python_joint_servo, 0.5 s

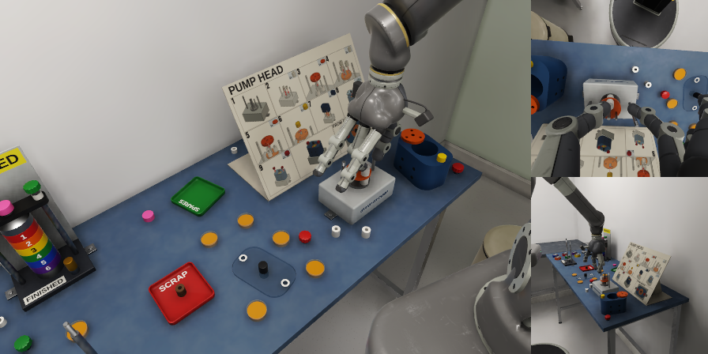R joints 47 27 40 120 -35 49 -112, 499 -80 168, -1 5 -100, -30 95 5, 28, tips 0 -27 176, 30 124 157, 0 24 178, -30 125 157. Torso joints 857. Base. Camera -13 329 703, 70 -23 -68, -37 -92 -7
arm.servo_j([0.814, 0.469, 0.705, 2.100, -0.609, 0.851, -1.961])
arm.gripper.move(0.028)
arm.move_thumb(0.000, -0.027, 0.176)
arm.move_index(0.030, 0.124, 0.157)
arm.move_middle(0.000, 0.024, 0.178)
arm.move_ring(-0.030, 0.125, 0.157)
torso.move(0.857)
base.move(0.000, 0.000, 0.000)

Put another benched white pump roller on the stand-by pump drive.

arm.servo_j([0.659, 0.543, 0.557, 2.295, -0.725, 0.535, -1.673])
arm.move_index(0.030, 0.124, 0.158)
